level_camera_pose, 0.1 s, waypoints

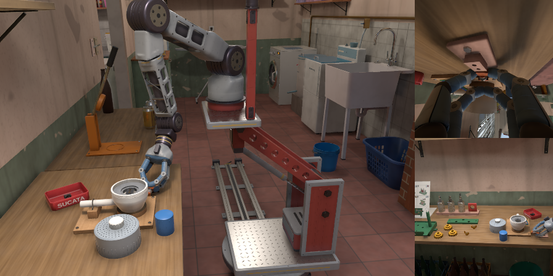R -208 544 1009, -23 67 -71, 97 9 -22, 15, tips 18 -18 147, 18 13 146, -18 5 142, -18 -5 142. Camera 577, -1 35 94, 100 3 0
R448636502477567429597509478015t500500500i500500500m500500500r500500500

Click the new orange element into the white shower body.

R448635502478567429597509477000t500532483i500463476m500472482r500528481
